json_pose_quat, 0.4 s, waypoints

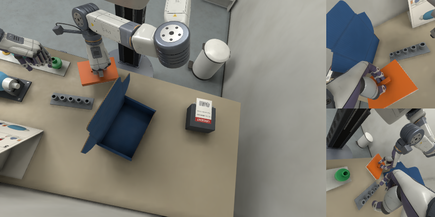R 472 -183 976, 28 15 -95, -50 87 -1, 32, tips 15 14 124, 15 79 125, 6 44 75, -10 40 66, -22 39 59. L 381 -14 902, -15 -8 -98, -85 -49 17, 9, tips 15 -36 124, 24 -59 125, 6 -59 125, -10 -42 56, -22 -41 51. Camera 745 222 1612, -34 10 -93, -20 96 18
{"right": {"position": [0.472, -0.183, 0.976], "rotation": [0.155, -0.256, 0.953, 0.038], "gripper": 0.032, "thumb": [0.015, 0.014, 0.124], "index": [0.015, 0.079, 0.125], "middle": [0.006, 0.044, 0.075], "ring": [-0.010, 0.040, 0.066], "little": [-0.022, 0.039, 0.059]}, "left": {"position": [0.381, -0.014, 0.902], "rotation": [0.075, 0.862, -0.500, -0.045], "gripper": 0.009, "thumb": [0.015, -0.036, 0.124], "index": [0.024, -0.059, 0.125], "middle": [0.006, -0.059, 0.125], "ring": [-0.010, -0.042, 0.056], "little": [-0.022, -0.041, 0.051]}}

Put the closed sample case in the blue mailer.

{"right": {"ring": [-0.010, 0.040, 0.065], "little": [-0.021, 0.039, 0.059]}, "left": {"position": [0.415, 0.000, 1.029], "rotation": [0.107, 0.719, -0.680, -0.100], "gripper": 0.000, "thumb": [0.018, -0.059, 0.114], "index": [0.022, -0.047, 0.121], "middle": [0.005, -0.049, 0.119], "little": [-0.021, -0.040, 0.052]}}
